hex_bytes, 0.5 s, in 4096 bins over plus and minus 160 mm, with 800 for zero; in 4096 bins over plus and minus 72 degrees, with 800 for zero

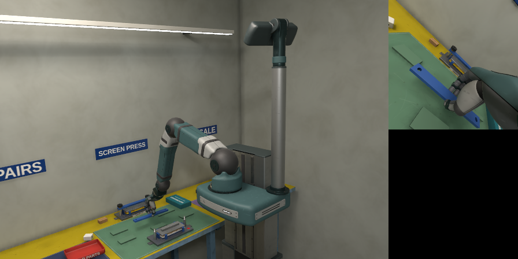R -277 802 1667, -1 100 1, -63 -2 78, 20, tips 16 32 123, 21 66 125, 4 67 125. Base. Camera 871, -1 19 98, 100 4 0

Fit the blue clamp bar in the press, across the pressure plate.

7EC70E68B800800800F2A7FF8117FD8047ED7FF800800800800800800
